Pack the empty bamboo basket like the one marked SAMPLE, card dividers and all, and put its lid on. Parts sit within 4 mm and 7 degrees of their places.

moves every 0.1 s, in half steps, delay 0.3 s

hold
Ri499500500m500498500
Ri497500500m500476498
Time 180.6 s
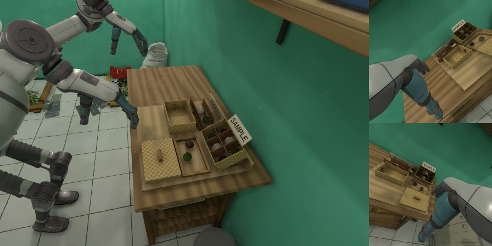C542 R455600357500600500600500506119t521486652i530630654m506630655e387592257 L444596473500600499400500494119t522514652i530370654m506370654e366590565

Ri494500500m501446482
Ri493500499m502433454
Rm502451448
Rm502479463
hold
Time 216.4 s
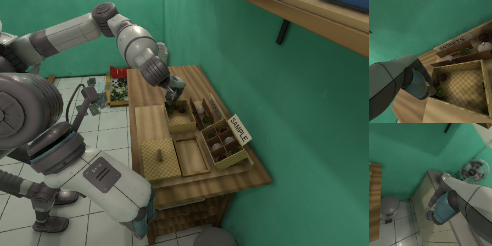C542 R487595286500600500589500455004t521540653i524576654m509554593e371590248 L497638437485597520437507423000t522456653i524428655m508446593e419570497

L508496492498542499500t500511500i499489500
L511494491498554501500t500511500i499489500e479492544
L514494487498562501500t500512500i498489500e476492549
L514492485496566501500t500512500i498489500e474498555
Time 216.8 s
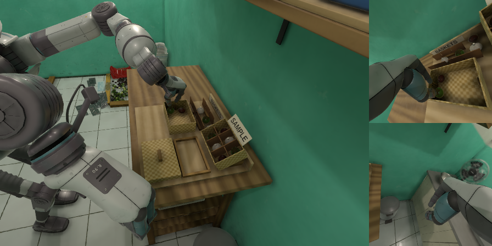C542 R487595286500600500589500455004t521540653i524576654m509554593e371590248 L499637436490597523422506438014t521466653i523418655m508446593e417570501

L514492487496566501500t500512500i499489500
L515492490496566501500t500511500i500489500
L515494490497566503500t500511500i500489500e477518554
L516494488497566503500t500511500i500489500e478518548
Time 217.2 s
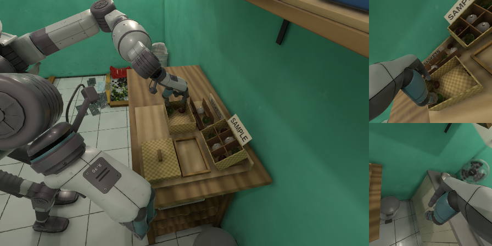C542 R487595286500600500589500455004t521540653i524576654m509554593e371590248 L503636433500597524402505480035t521480653i521404655m508446593e412569511

L514494485497566503500t500512500i500489500e482522543
L514494487498566501500t500512500i500489500e485528539
L515494490497566503500t500512500i500489500e492532529
L517494490497566503500t500509500i500491500e496534522
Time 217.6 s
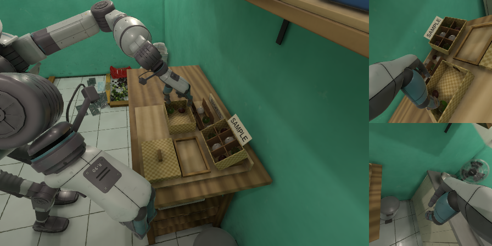C542 R487595286500600500589500455004t521540653i524576654m509554593e371590248 L506634430509597522404502529056t521494654i521390655m508446593e409573521

L517494490497566503500
L517492490497566503500
L518494488499566504500
L515496490499560502500
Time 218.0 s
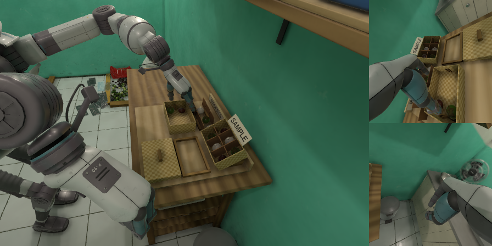C542 R487595286500600500589500455004t521540653i524576654m509554593e371590248 L510633428516597515429501571075t521507654i521377655m508446593e408580525

L513496491499550502500e521532477
L510496493499536502500
L506496493499522502500
L502500499499510502500
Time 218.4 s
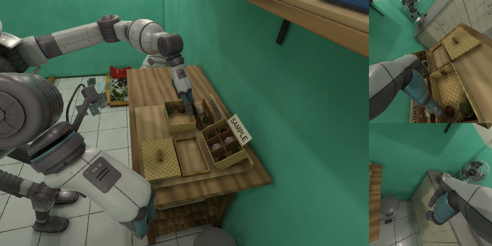C542 R487595286500600500589500455004t521540653i524576654m509554593e371590248 L513632425520598506469500595075t521507654i521377655m508446593e412589522

hold
hold
hold
B501500500
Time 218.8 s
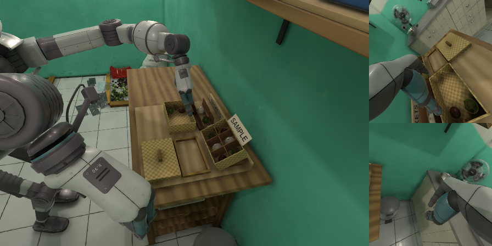C542 R487595286500600500589500455004t521540653i524576654m509554593e371590248 L514631425520598505476500597075t521507654i521377655m508446593e414591519

B509500500
L500500500 B524500500
B539500499
B549500499
B552500499
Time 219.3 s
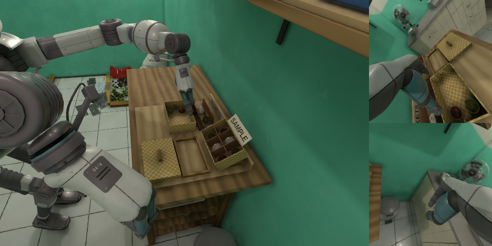C542 R489594286501600500589499455004t521540653i524576654m509554593e375590248 L517630425521598505476500597075t521507654i521377655m508446593e418591519

B548500499
B537500499
B520500500
hold
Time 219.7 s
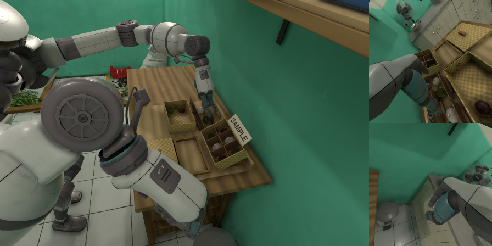C542 R513596287499600500589501455004t521540653i524576654m509554593e396590249 L540632425519598505476500597075t521507654i521377655m508446593e440591520

hold
hold
hold
hold
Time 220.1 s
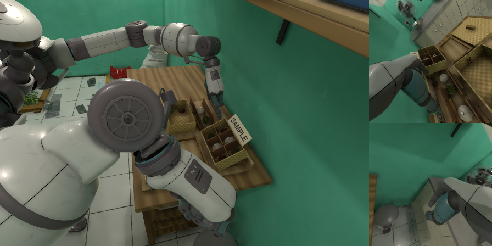C542 R517595287500600500589500455004t521540653i524576654m509554593e401590249 L545631426520598505476500597075t521507654i521377655m508446593e445591520

hold
hold
hold
hold
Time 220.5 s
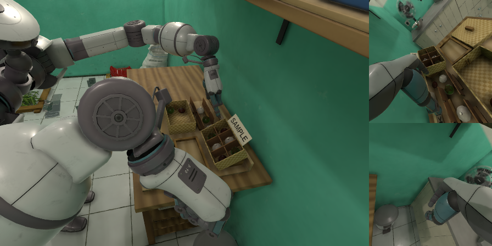C542 R517596287500600500589500455004t521540653i524576654m509554593e401590249 L545632426520598505476500597075t521507654i521377655m508446593e445591521

hold
L510510501
L519520499499500502500
L530534498499500504500
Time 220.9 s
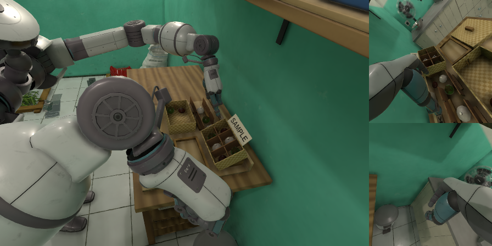C542 R517595287500600500589500455004t521540653i524576654m509554593e401590249 L544631426520598505476500597075t521507654i521377655m508446593e445591521

L538548498499500504500
L534556497
L524552496499500502500e512522480
L514544494
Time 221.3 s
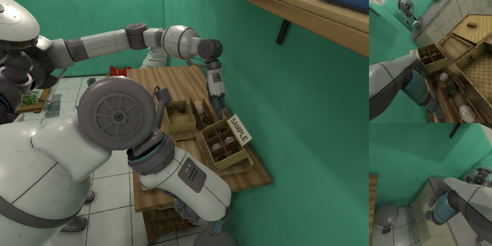C542 R517595287500600500589500455004t521540653i524576654m509554593e401590249 L550638425517598504476500597075t521507654i521377655m508446593e448596516

L508538492
L505534491
L504524493
L504514495
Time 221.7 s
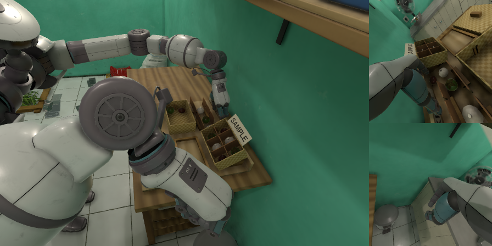C542 R517595287500600500589500455004t521540653i524576654m509554593e401590249 L554649424516599504476500597075t521507654i521377655m508446593e450601512

L503508497
L501504498
hold
hold
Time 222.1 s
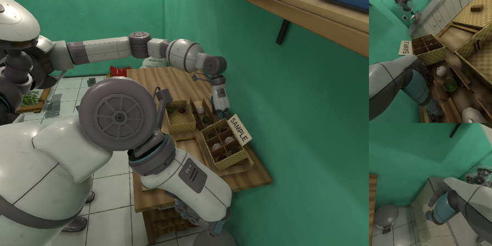C542 R517595287500600500589500455004t521540653i524576654m509554593e401590249 L555652423517599504476500597075t521507654i521377655m508446593e451603511

hold
Lt500498500i500503500
Lt500494500i500506500
Lt500491500i500509500
Lt500490500i500510500
Lt500491500i500510500
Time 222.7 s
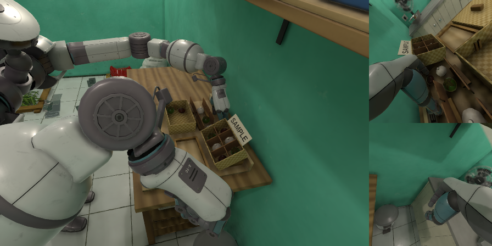C542 R517595287500600500589500455004t521540653i524576654m509554593e401590249 L555652423517599504476500597071t521504654i521381655m508446593e451603511

Lt500491500i500510500
Lt500491500i500510500
Lt500491500i500510500
Lt500492500i500510500
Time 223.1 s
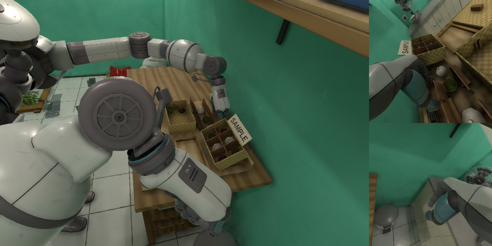C542 R517595287500600500589500455004t521540653i524576654m509554593e401590249 L555652423517599504476500597053t521493654i521394655m508446593e451603511

Lt500492500i500510500
Lt500491500i500505500
Lt500502499
Lt500498499i501506499m500500498
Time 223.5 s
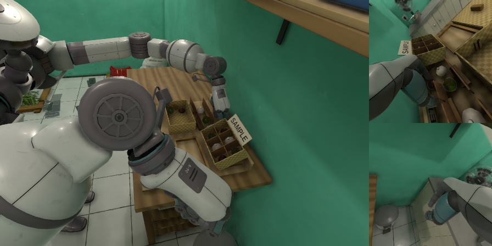C542 R517595287500600500589500455004t521540653i524576654m509554593e401590249 L555652423517599504476500597036t521482654i522406655m508446593e451603511

Li500502500m500499500
Lt500495500i500501500m500500501
Lt500495500m500500501
Lt500498500i500502499
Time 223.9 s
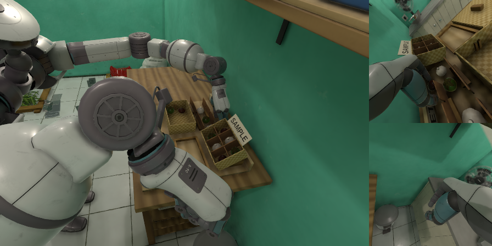C542 R517595287500600500589500455004t521540653i524576654m509554593e401590249 L555652423517599504476500597030t521479653i522411655m508446592e451603511

Lt500497500i500505499m500500496
Lt500499500i500499500m500499500
L500502500t500498500i500502500m500500499
Lt500499500i500497500m500500502
